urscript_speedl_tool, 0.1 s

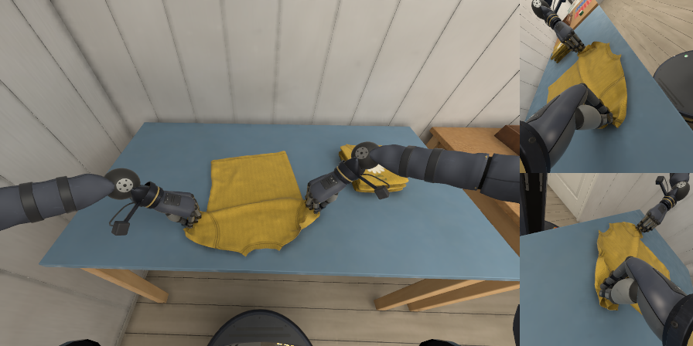R 187 547 333, 0 100 0, -96 0 -30, 0, tips 13 40 125, 18 54 126, 3 52 125, -12 47 122, -28 49 110. L -214 546 279, 0 100 0, -99 0 -11, 0, tips 12 -41 126, 17 -49 125, 3 -51 126, -13 -47 122, -28 -49 109. Base. Head 0 48. Camera 573, 0 74 67, 100 0 0

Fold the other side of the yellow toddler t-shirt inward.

speedl(in_tool([0.038, -0.011, 0.001, 0.06, 0.04, 0.18]), a=5) # right
rq_move(255) # right
set_thumb([0.000, 0.000, 0.000]) # right
set_index([0.000, 0.000, 0.000]) # right
set_middle([0.000, 0.000, 0.000]) # right
set_ring([0.000, 0.000, 0.000]) # right
set_little([0.000, 0.000, 0.000]) # right
speedl(in_tool([0.031, 0.008, -0.002, 0.01, -0.01, -0.13]), a=5) # left
rq_move(255) # left
set_thumb([0.000, 0.000, 0.000]) # left
set_index([0.000, 0.000, 0.000]) # left
set_middle([0.000, 0.000, 0.000]) # left
set_ring([0.000, 0.000, 0.000]) # left
set_little([0.000, 0.000, 0.000]) # left
set_base([0.000, 0.000, 0.00])
set_head([0.00, 0.00])
